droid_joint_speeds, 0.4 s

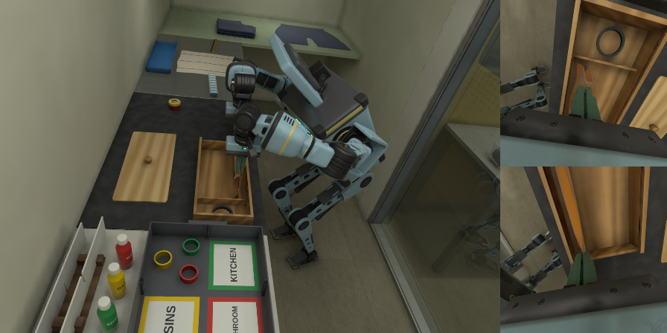R joints 150 4 -83 74 109 -103 3, 520 28 138, 0 0 -100, 94 -35 0, 2. L joints 155 34 -97 75 -71 104 -69, 600 237 137, 0 0 -100, 93 -36 0, 2. Torso joints 220. Base. Camera 1034 1025 874, -40 -67 -62, -90 41 14

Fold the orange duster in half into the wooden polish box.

[-0.22, 0.02, -0.11, -0.22, -0.22, 0.11, -0.29, 0.97, -0.25, -0.29, -0.04, -0.47, -0.14, -0.17, -0.21, 1.00, 0.000, 0.000, 0.000, 0.000]
